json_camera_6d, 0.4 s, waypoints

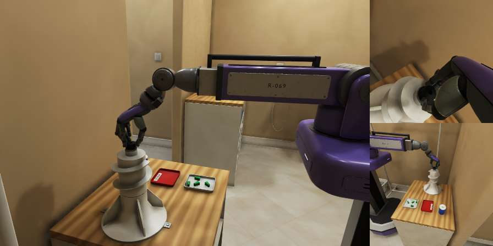R -173 63 737, -2 95 31, -100 -1 -2, 22, tips 15 28 122, 22 65 123, 4 67 123, -12 59 119, -28 61 108. Camera 584, 2 -95 -30
{"arm": {"position": [-0.173, 0.063, 0.737], "rotation": [0.011, 0.308, -0.951, -1.000, -0.012, -0.016], "gripper": 0.022, "thumb": [0.015, 0.028, 0.122], "index": [0.022, 0.065, 0.123], "middle": [0.004, 0.067, 0.123], "ring": [-0.012, 0.059, 0.119], "little": [-0.028, 0.061, 0.108]}}

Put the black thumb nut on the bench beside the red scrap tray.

{"arm": {"position": [-0.172, 0.060, 0.737], "rotation": [0.493, 0.276, -0.825, -0.870, 0.134, -0.474], "gripper": 0.007, "thumb": [0.017, 0.041, 0.118], "index": [0.021, 0.055, 0.121], "middle": [0.004, 0.062, 0.121], "ring": [-0.012, 0.059, 0.119], "little": [-0.028, 0.061, 0.108]}}
